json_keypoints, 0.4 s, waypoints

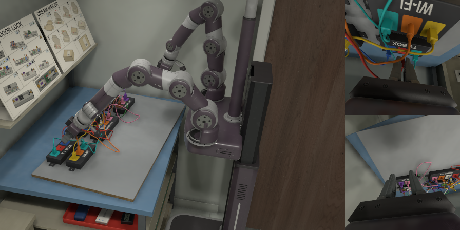R 335 -259 206, 25 -3 -97, 9 100 -1, 36. L 657 219 105, 61 -6 -79, 9 100 0, 12. Base. Camera -17 1504 1074, 13 -85 -51, -98 -19 6
{"right": {"points": [304.4, -256.1, 322.5, 332.2, -287.5, 206.6, 337.1, -231.2, 206.3]}, "left": {"points": [583.6, 225.6, 200.0, 658.0, 234.5, 105.0, 655.2, 202.9, 105.1]}, "base": [0.0, 0.0, 0.000]}

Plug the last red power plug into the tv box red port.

{"right": {"points": [304.3, -256.1, 322.5, 332.2, -287.4, 206.6, 337.1, -231.1, 206.4]}, "left": {"points": [599.2, 223.7, 177.2, 674.5, 227.5, 83.2, 672.6, 205.8, 83.3]}}
